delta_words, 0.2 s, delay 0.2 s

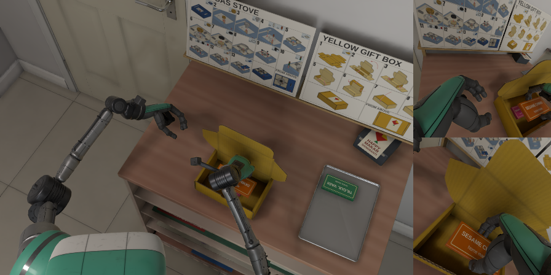R 69 1342 619, 0 100 -1, 51 1 86, 53, tips 15 5 124, 24 73 125, 6 73 125, -10 42 56, -22 42 51. L -112 1287 760, 59 63 -51, -57 -13 -81, 32, tips 15 -23 124, 24 -71 125, 6 -70 126, -10 -40 66, -21 -39 59. Base. Camera 1437, -1 87 49, 100 2 0

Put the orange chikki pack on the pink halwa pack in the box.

R left 2 down 2 away 2 tipaway 0 close 15t500513500i499494499m500494499r500499501l500500500 L right 0 open 1t500500500i500500500m500500500r500500499l500501499 B500500500
